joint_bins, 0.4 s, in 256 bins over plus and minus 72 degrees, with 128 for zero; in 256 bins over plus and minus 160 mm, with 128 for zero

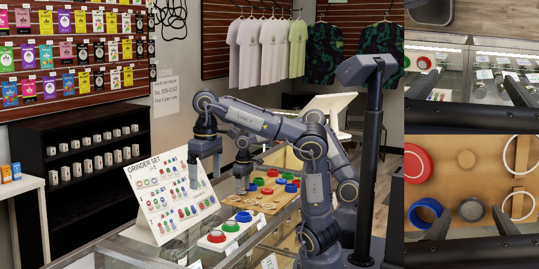R joints 7 39 20 77 -34 73 21, 551 -208 35, 0 0 -100, 0 100 0, 68. L joints -23 0 -46 59 -20 111 -32, 309 472 323, 0 0 -100, 0 100 0, 110. Torso joints 535. Base. Camera -368 1510 748, 54 -81 -23, -83 -55 0

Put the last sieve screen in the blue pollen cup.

128 128 128 129 128 127 128 109 128 128 128 128 128 128 128 255 128 128 128 128
